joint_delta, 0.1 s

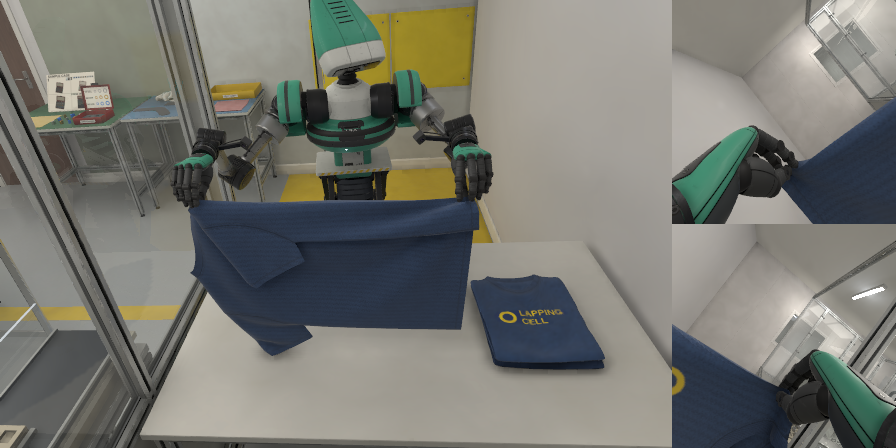R joints 47 38 -6 94 27 -58 13, 660 -377 492, 66 -4 -75, 75 -8 66, 0, tips 15 46 121, 16 60 125, 4 56 125, -12 52 121, -28 54 109. L joints 60 28 -25 83 25 -53 18, 719 230 487, 65 -5 -76, -76 6 -65, 0, tips 17 -49 121, 29 -53 125, 4 -55 126, -12 -48 122, -27 -50 110. Torso joints 372. Base. Camera 1578 -23 977, -85 -4 -53, 1 100 -8

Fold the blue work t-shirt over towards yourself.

R439515526558504488519500t504526485i503479491m500491495r500500500l500500500 L446526513569496485521500t503475485i490516492m501511494r500500500l500500500 B500500500
